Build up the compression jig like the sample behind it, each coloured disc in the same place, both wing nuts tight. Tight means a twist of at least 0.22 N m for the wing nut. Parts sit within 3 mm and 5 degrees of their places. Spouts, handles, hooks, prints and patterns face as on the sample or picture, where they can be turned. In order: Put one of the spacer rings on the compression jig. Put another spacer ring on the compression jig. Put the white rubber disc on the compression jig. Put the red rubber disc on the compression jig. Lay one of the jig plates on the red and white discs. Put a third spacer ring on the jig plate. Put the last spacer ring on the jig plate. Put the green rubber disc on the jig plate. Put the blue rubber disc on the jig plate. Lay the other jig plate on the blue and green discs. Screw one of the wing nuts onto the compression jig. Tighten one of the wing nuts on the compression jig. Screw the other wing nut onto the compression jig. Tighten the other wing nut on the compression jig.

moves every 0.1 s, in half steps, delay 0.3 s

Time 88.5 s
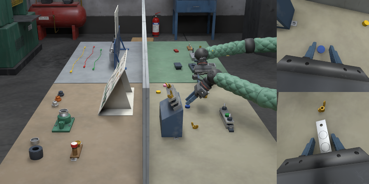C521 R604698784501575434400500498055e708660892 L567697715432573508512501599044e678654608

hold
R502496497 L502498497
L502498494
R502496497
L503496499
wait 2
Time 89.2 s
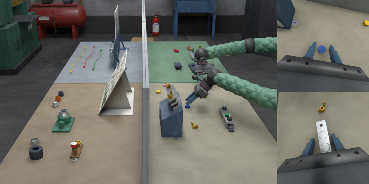C521 R604698784501575434400500498055e708660892 L567697715432573508512501599044e678654607

L502504501502502501500
L502514501
L503520499
L503518499
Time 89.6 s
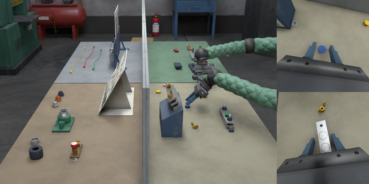C521 R604698784501575434400500498055e708660892 L567697715432573508512501599044e678654607

L501512498
L501506498e495506511
Le492500512
hold
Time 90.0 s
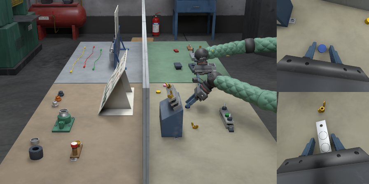C521 R604698784501575434400500498055e708660892 L567701715432573509513500599044e678657607

hold
hold
hold
hold
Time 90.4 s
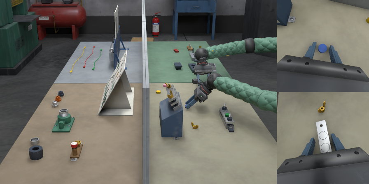C521 R604698784501575434400500498055e708660892 L567703715432573509513500599044e678656607

L503496499501500498476
hold
hold
hold
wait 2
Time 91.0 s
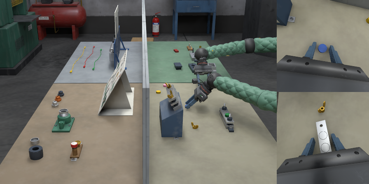C521 R604698784501575434400500498055e708660892 L567703715433573509513500599038e678656607

hold
L502498501499500502493
L502498501499500502504
L503498499
L503490499
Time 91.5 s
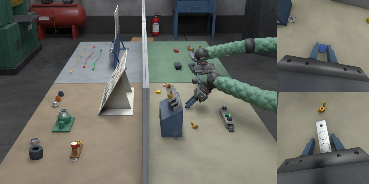C521 R604698784501575434400500498055e708660892 L567703715433573509513500599026e678656607

L503476499
L511456490
L528440475500498500500
L549438458501496498500
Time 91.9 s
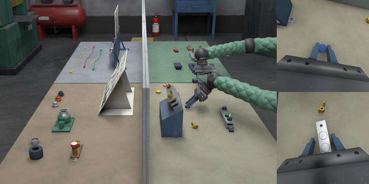C521 R604698784501575434400500498055e708660892 L567702715432573509513500599026e678656607

L569450442501494498500e535482446
L577464433500494500500e545486438
L578472431500496500500e551492436
L582476429500494500500e553488437
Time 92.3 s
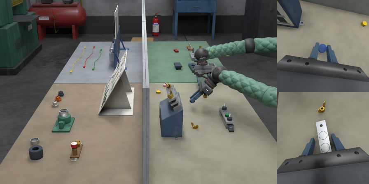C521 R604698784501575434400500498055e708660892 L574690709432573507511500599026e681652601

L582478429498494499500
L581478431498494499500
L584480428498494499500
L577494436501496498500
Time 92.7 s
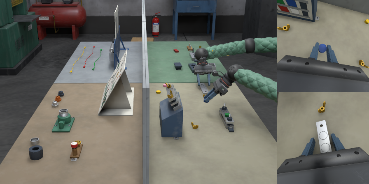C521 R604698784501575434400500498055e708660892 L591685694431573505507500600026e694648585

L564512446501496498500e553496458
L544524462e534500477
L523528484
L508522498
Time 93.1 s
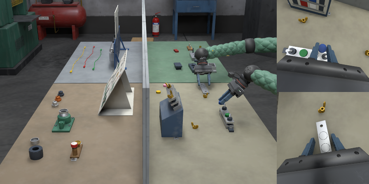C521 R605698783501575434400500498055e708660892 L608682679432573502503500600026e709646571

L502510504
hold
hold
hold
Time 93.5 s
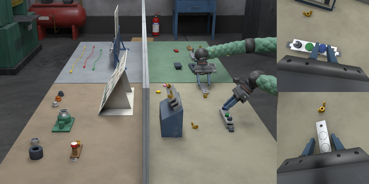C521 R604698783501575434400500498055e708660892 L612688675432573502502500600026e715646566

hold
R502498501
L502496504
L501496506
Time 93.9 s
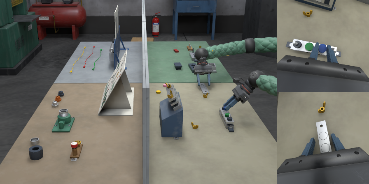C521 R604698783501575434400500498055e708660892 L612688675432573501502500600026e715646566

hold
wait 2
R502504504 L503502499
R501512506 L504508498
R502518504 L503514499
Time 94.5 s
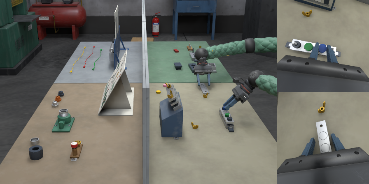C521 R604698783501575434400500498055e708660892 L612688676432573501502500600026e714646567

R502518501 L502516501
R502512501 L502512501
R503506502 L502506501
hold
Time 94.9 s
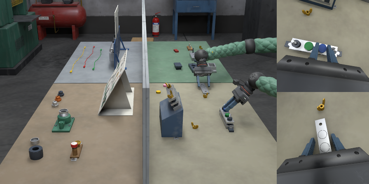C521 R604701784501575434400500498055e708661892 L612691675432573502502500600026e715647567

L503498502
hold
L502498501
hold
